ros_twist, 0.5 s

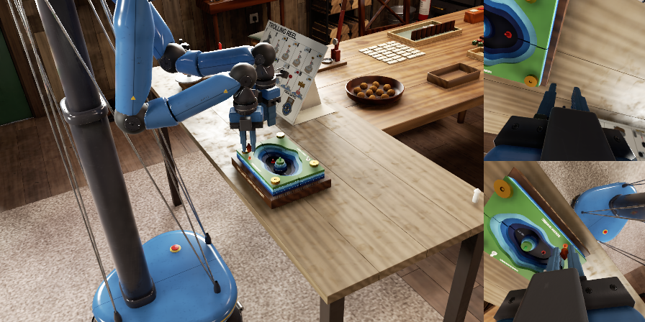R 287 -270 112, 0 0 -100, -86 50 0, 16. L 422 -136 102, 1 0 -100, -12 99 0, 32. Base. Camera -193 -1357 830, 32 78 -54, 90 -43 -8

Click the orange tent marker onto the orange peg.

right_twist: {linear: {x: 0.005, y: 0.014, z: -0.042}, angular: {x: 0.00, y: 0.00, z: 0.00}}
right_gripper: {position: 0.000}
left_twist: {linear: {x: 0.000, y: 0.000, z: 0.000}, angular: {x: 0.00, y: 0.00, z: 0.00}}
left_gripper: {position: 0.032}
cmd_vel: {linear: {x: 0.000, y: 0.000}, angular: {z: 0.000}}
